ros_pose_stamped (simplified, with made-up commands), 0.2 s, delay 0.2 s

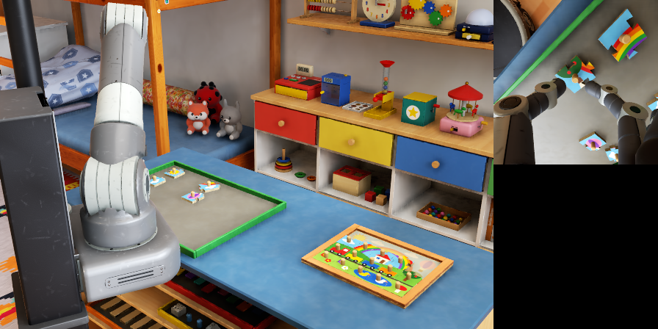R 195 572 61, 0 0 -100, 35 94 0, 27, tips 0 -26 176, 30 124 157, 0 24 178, -30 124 157. Base. Camera -130 -1078 845, 37 84 -39, 91 -40 -2
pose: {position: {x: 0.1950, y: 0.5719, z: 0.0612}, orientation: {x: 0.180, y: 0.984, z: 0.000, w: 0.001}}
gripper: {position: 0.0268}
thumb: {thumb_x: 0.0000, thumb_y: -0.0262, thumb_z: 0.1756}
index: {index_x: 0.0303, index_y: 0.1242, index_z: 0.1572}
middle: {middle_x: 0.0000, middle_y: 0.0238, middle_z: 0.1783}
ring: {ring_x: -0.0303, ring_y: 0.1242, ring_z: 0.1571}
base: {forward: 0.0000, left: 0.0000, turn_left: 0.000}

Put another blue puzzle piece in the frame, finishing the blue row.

pose: {position: {x: 0.1944, y: 0.5723, z: 0.0427}, orientation: {x: 0.180, y: 0.984, z: 0.000, w: 0.001}}
gripper: {position: 0.0118}
thumb: {thumb_x: 0.0000, thumb_y: -0.0194, thumb_z: 0.1756}
index: {index_x: 0.0303, index_y: 0.1239, index_z: 0.1577}
middle: {middle_x: 0.0000, middle_y: 0.0155, middle_z: 0.1783}
ring: {ring_x: -0.0303, ring_y: 0.1239, ring_z: 0.1575}
